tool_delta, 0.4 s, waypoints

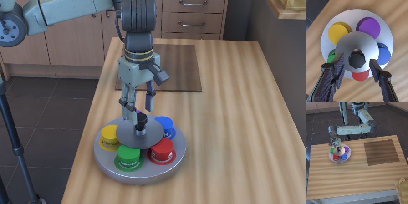R -27 524 680, 0 100 0, 73 0 68, 52. Camera 659, 1 59 81, 100 -1 0

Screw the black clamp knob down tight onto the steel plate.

R500500442500500499514
